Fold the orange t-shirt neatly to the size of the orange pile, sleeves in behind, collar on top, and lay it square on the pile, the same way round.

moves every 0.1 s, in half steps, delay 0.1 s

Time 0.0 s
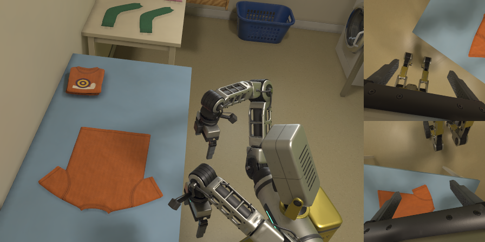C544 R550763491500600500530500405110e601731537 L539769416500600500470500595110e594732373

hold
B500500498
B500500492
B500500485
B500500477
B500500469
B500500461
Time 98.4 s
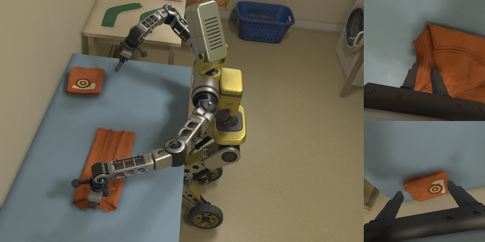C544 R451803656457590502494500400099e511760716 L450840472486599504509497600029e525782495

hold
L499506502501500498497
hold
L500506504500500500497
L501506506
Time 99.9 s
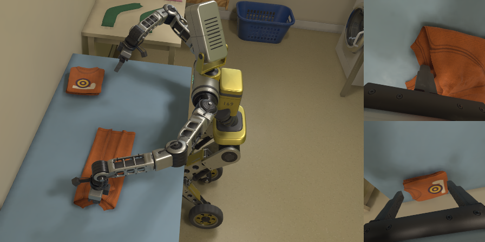C544 R451803656457590502494500400099e511760716 L450840475486599504509497600000e526782494

hold
L501506503
hold
L502506501
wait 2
L501506498500500500509
L500506496
L501506491500500500509
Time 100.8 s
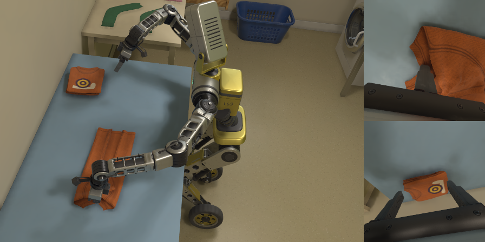C544 R451803656457590502494500400099e511760716 L450840475486599505509497600005e526782494

L501506491
L501506491501500498508
L501506491
L499506490500500500507
L500506488
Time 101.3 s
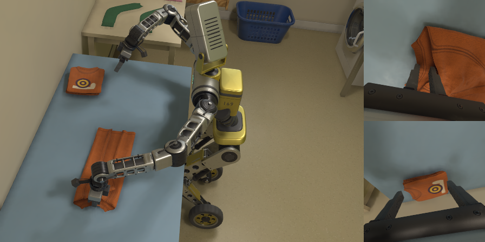C544 R451803656457590502494500400099e511760716 L450840473486599505509496600021e525782495

L501506491
hold
hold
L501508498
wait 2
L502502497498500499500
L502498497497502498500
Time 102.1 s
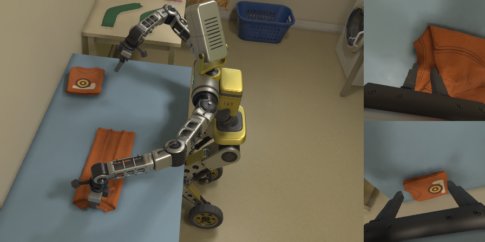C544 R451803656457590502494500400099e511760716 L450840472485599505509497600028e525782495

L501494498495502497500
L500490500494500498500
L499492502
hold
L500500500
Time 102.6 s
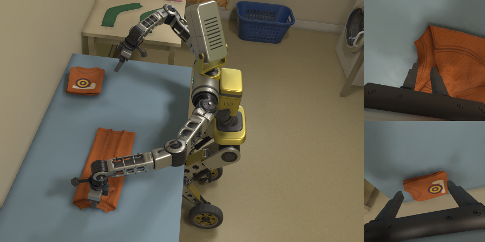C544 R451803656457590502494500400099e511760716 L450839472487599501509500600028e525781495

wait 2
L499504502
L498506503502500501500
L496508502
L497510501
hold
L500504500
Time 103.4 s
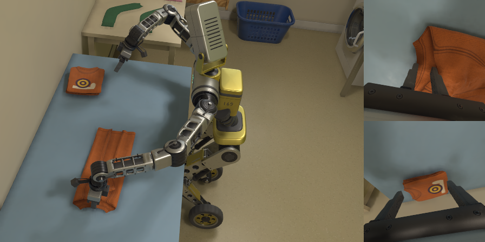C544 R451803656457590502494500400099e511759716 L449840472486599502510500600028e525782495

L500506500
L500506500
hold
L500508500
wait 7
L500508500500500500495
hold
L501508503500500500490
L501508503
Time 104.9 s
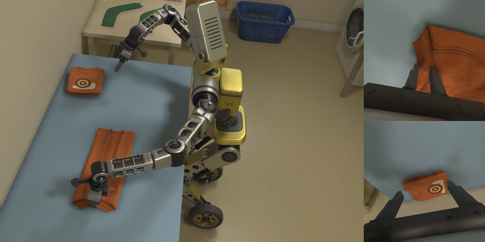C544 R451803656457590502494500400099e511760716 L449840472486599502510499600019e525782495

L501508503498500499497
L501510503
L501510503500500500497
hold
L501508503500500500497
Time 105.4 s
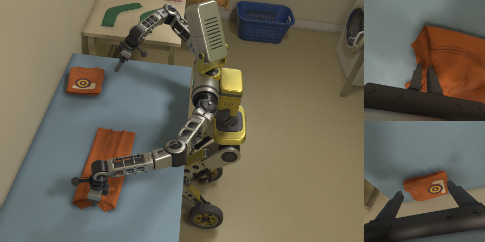C544 R452803656457590502494500400099e511760716 L449840473486599502510500600012e526782495

L501510506
L501510503498500499495
L502510504
L502510504
L501510503501500498500
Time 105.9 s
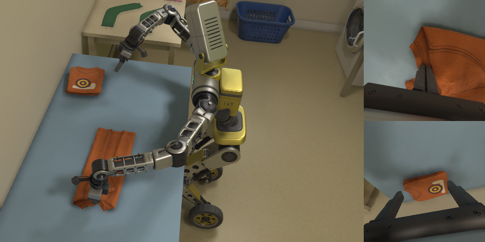C544 R451803656457590502494500400099e511760716 L449840474486599501510501600002e526782494

hold
hold
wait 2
L501502503497500501500
L501494503493500500500
L501486503493498500500
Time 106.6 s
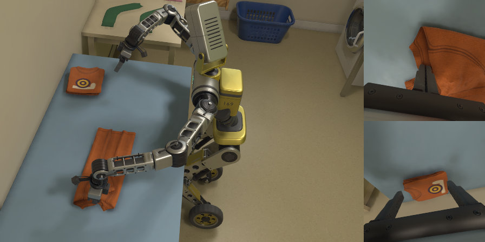C544 R451803656457590502494500400099e511760716 L449840475486599501510501600002e526782494

L501478503493498500500
L501478503493500500500
L501478503491500499500
L500474507487500501500
L501470513482500503500
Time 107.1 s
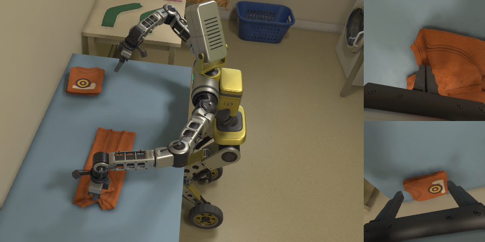C544 R451803656457590502494500400099e511760716 L450835475486599493509508599002e528780494

L502468515480500502500
L502468515480500502500
L500468514480500502500
L502468515480500502500
L501470524480500502500
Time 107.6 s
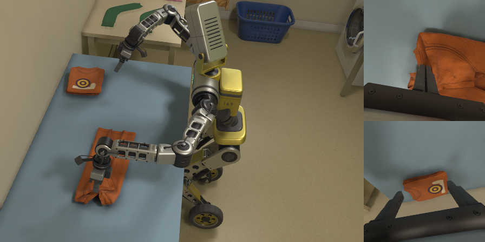C544 R451803656457590502494500400099e511759716 L450827479484596475509526596002e531779493

L501470532480500502500
L502470534478500501500
L502470534478500501500
L504470535480500502500
L503470537480500502500
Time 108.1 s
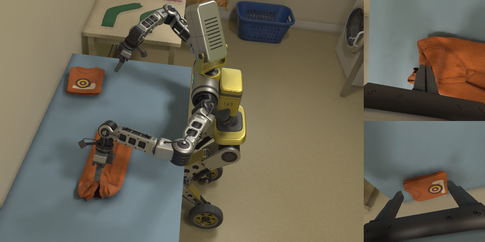C544 R451803656457590503494500400099e511760716 L451818487482589457508545589002e530777493

L502476539480500502500e484480511
L503482540483500501500
L505482541486500500500
L505484541486500500500
L504484543486500500500
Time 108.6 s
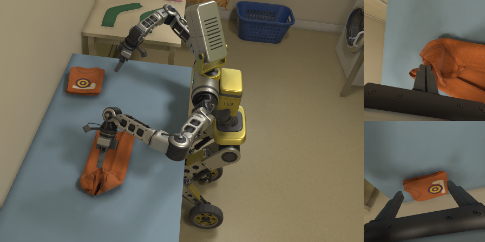C544 R451803656457590503494500400099e511760716 L452812498481580443508559580002e526773496

L503486540486500500500
L502492523
L500498507497500501500
hold
hold
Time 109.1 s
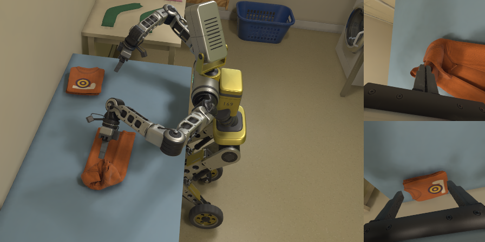C544 R451803656457590503494500400099e511760716 L452809505480574435507567574002e522771499

hold
hold
hold
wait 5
L501486506
L503472511
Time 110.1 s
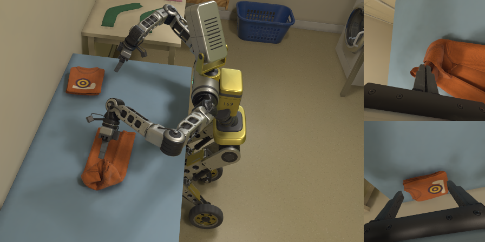C544 R451803656457590502494500400099e511760716 L452809505480574435507567574002e522771499

L501466513
L501468513
L501468513
L501470513
L502474515e495484508
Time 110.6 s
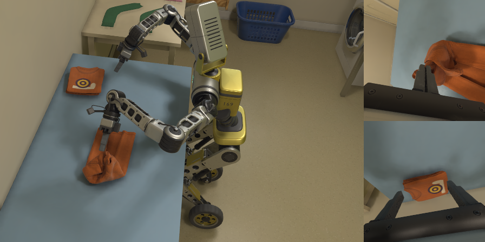C544 R451803656457590502494500400099e511760716 L453800509480574435507567574002e520768500

L503476518e496480510
L502478520
L499478521e496480510
L500478519e497474512
L501480517e497478512
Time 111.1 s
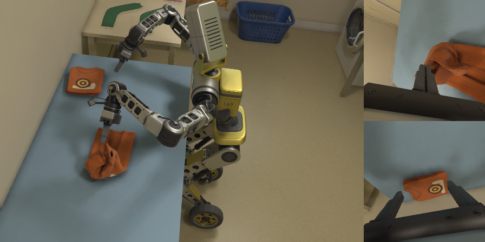C544 R451803656457590503494500400099e511760716 L453794514480574435507567574002e519763503

L501488513
hold
L500500500
hold
hold
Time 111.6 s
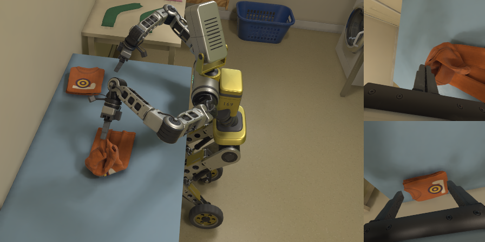C544 R451803656457590502494500400099e511760716 L453791516480574435507567574002e518760505

hold
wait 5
L502506515497502501500e498488506
L502510530e493480515
L503510537494500501500e486482519
L504512535e484488518
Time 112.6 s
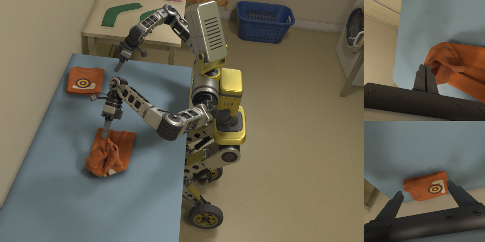C544 R451803656457590502494500400099e511760716 L454793520479573434507568573002e518758506

L504514535496500500500
L504514535496500500500e483486523
L503514537496500502500e486478526
L502512534496500502500e484482525
L505518534496500500500e481492523
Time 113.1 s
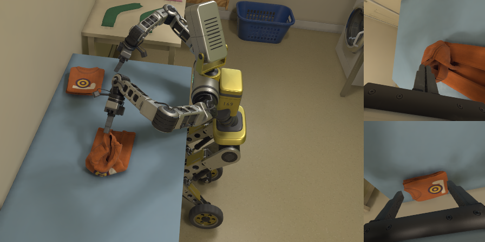C544 R451803656457590503494500400099e511760716 L455797530479569431506571570002e513754512

L505526534496500500500
L504528535496500500500
L504526535496500500500
L505528534496500500500
L503528533497500501500e480492532
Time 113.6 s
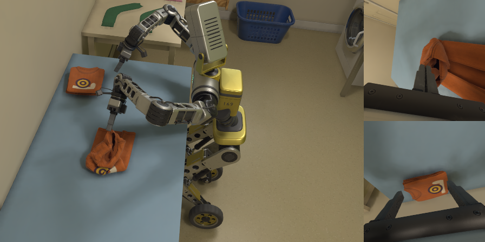C544 R451803656457590503494500400099e511760716 L456803539479566428507574566002e507753519

L502528534496500502500e483482539
L505526534494500501500e481490538
L505528529e479502529
L503528525
L501526524
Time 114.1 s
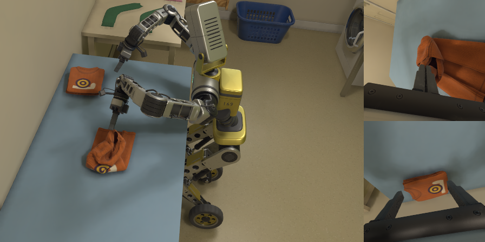C544 R451803656457590503494500400099e511760716 L457811548479563426506577564002e501752528

L503526525
L504528524
L504528524
L502528523
L502526523
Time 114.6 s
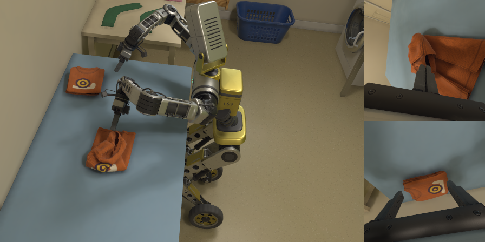C544 R451803656457590503494500400099e511760716 L458818554479563426506577564002e496755534

L503524518
L502522515
L503522514
L501522513
L503522511
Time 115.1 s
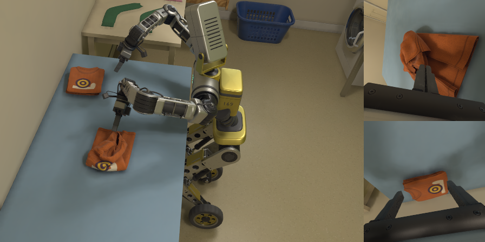C544 R451803656457590502494500400099e511760716 L458825559479564426506577564002e493758538

L503522511
L504522512
L504520512
L502512508
hold
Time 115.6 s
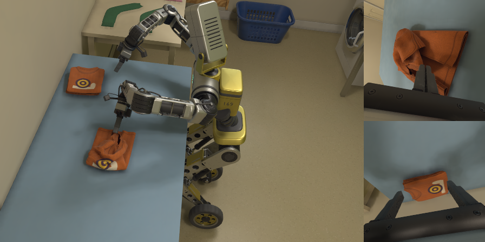C544 R451803656457590502494500400099e511760716 L459830562479563426506577564002e490762542

hold
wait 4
L500498500500500500508
L500496500500500500518e503492502
L500496500
L500496500500500500510
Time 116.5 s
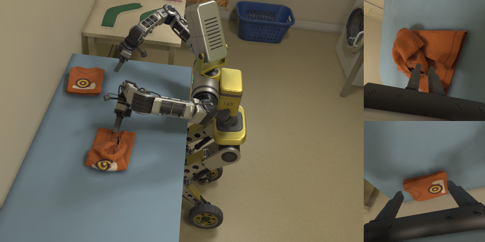C544 R451803656457590503494500400099e511760716 L459830562479564426506577564020e490761542

L500494500
L499494502500500500504
L499488509503500499500
L500480514506500499503
L501478517507500500500
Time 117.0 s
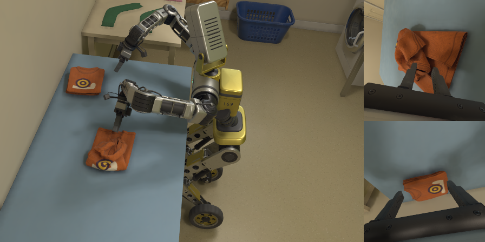C544 R451803656457590502494500400099e511760716 L459828563479564426506576565034e491760542

L502478520507500500503
L502478520506500499500e507476511
L501478517507500500500e512466515
L500476512513500499500e516470493
L498474503520500498500
